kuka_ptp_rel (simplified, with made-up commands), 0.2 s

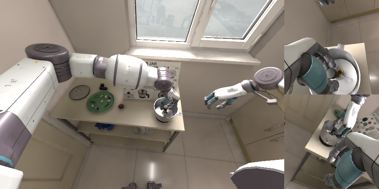R joints 43 94 -54 113 123 -50 -74, 443 -459 986, 1 0 -100, 27 96 0, 33, tips 22 31 153, 34 84 154, 9 85 154. L joints 94 15 -105 105 70 -55 25, 491 -188 931, -9 25 -96, -30 92 26, 35, tips 21 -30 153, 34 -86 154, 9 -86 154. Torso joints 548. Base. Camera 131 -5 1522, 63 -5 -78, -7 -100 0

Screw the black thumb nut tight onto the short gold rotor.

R: PTP_REL {A1 -0.05, A2 -0.02, A3 -0.05, A4 -0.04, A5 0.01, A6 0.01, A7 -0.05}
R: GRIP(32.9)
L: PTP_REL {A1 -1.22, A2 -0.34, A3 0.84, A4 1.95, A5 -8.10, A6 -6.81, A7 22.28}
L: GRIP(35.6)
